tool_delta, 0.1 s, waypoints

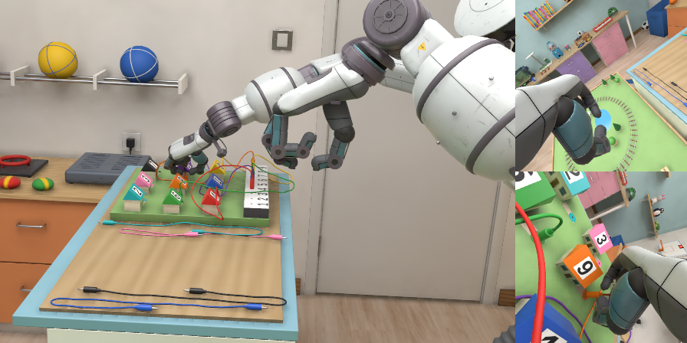R -194 611 2013, 0 84 54, -100 0 -1, 5, tips 24 40 133, 26 76 135, 8 55 93. L 83 282 971, 0 100 0, 99 0 -10, 8, tips 24 -39 133, 26 -79 135, 9 -54 93. Base. Camera 688, 1 28 96, 100 -5 0

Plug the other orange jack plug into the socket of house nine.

R492502503500500500496t500505500i500497500m500500500 L500500500500500501501t500500500i500500500m500500499 B500500500
